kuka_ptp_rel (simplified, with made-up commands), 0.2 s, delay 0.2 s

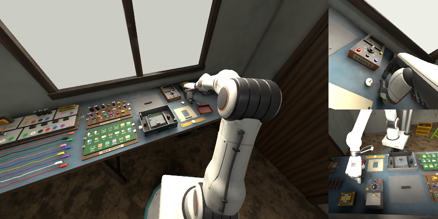R joints 4 23 98 31 30 -63, 741 29 9, 7 2 -100, 94 35 7, 0, tips 24 52 155, 26 79 157, 9 64 87, -14 61 79, -32 60 71. Torso joints 338. Base. Head 4 45. Camera 23 162 606, 70 5 -71, 8 -100 0

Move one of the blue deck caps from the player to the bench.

PTP_REL {A1 -0.04, A2 0.15, A3 0.22, A4 0.53, A5 -0.35, A6 -0.37}
